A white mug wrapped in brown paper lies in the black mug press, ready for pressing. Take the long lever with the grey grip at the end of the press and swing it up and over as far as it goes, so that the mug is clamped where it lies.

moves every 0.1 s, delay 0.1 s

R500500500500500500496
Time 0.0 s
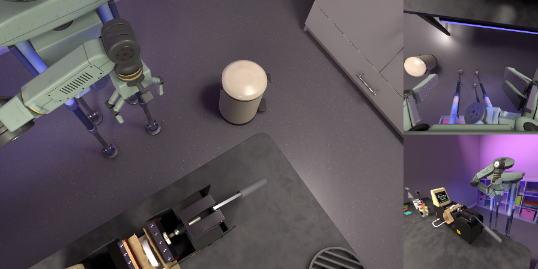C569 R453699353499599490419493442120e378679332

R504496498500497500500
R510490494499493499488e506495502
R519484488498486497500e511493502
R519485488498486497500e512495500
R510494494499493499500
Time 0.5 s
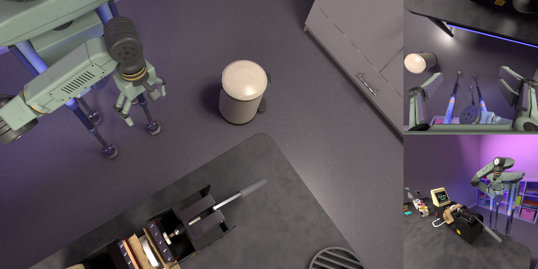C569 R459694349503599489428494431107e381677333

R503499498
hold
hold
R501500500499499499496
R509500498498494498500
R519500495497488497487
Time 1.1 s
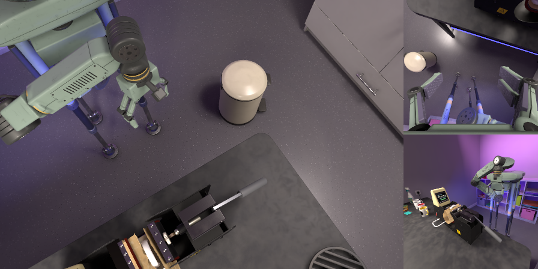C569 R460694348504599488431494428107e383677332

R533500490495480496500
R543501486492473494485
R550503482490469494500
R551504479488468495483
R549505476487468496500
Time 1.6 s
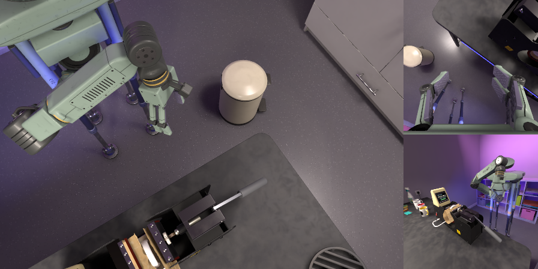C569 R479694342518597481464488408084e395681327

R547506474486468497485
R545508472486469498500
R544510470485469500500
R542512468485470501500
R541513466485471502500
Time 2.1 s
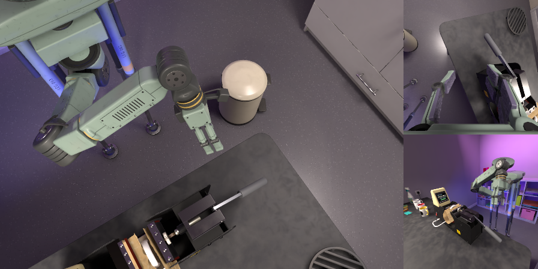C569 R504698327534590473520465408064e409689322

R536513467486474503500
R530513470487477503500
R522510476490482503500
R514507483493488502500
R506503492
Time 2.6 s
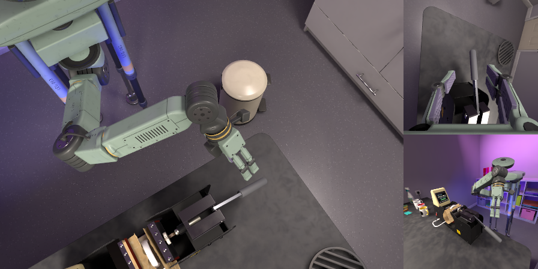C569 R521704311540587470560450437064e418695320

hold
R500500499500500500500
hold
hold
R504509498e503509497
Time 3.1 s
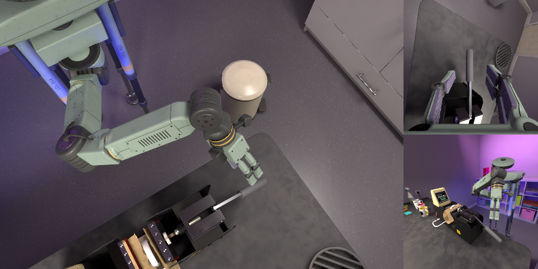C569 R523705308541586470563449441064e419696320

R509520495499500500488
R514530492
R515533490499500500480
R515533490
R514531490500500500487
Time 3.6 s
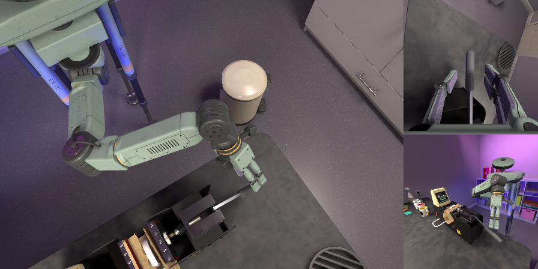C569 R528716305541586469563449442053e421702318

R512524492
R508518494500500499497
R505511497
R503507498500500500483
R502503499
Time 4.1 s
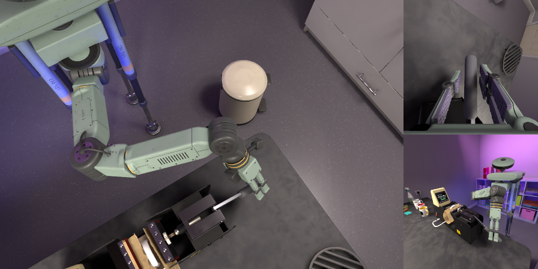C569 R534729301541586469563449442036e424708316

hold
R500500500
hold
hold
R502494501501503498500
R505486503502506497500
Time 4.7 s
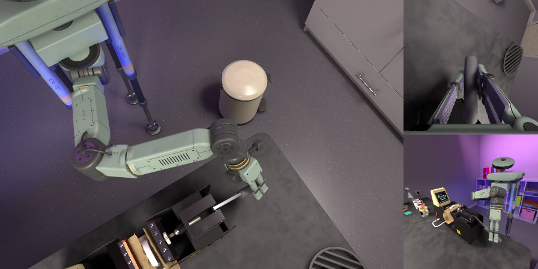C569 R534729301541586469563449442022e424708316

R507473504504509495500
R507464504505512493500
R504459502505514492500
R500456500506514492500
R495455497506515492500
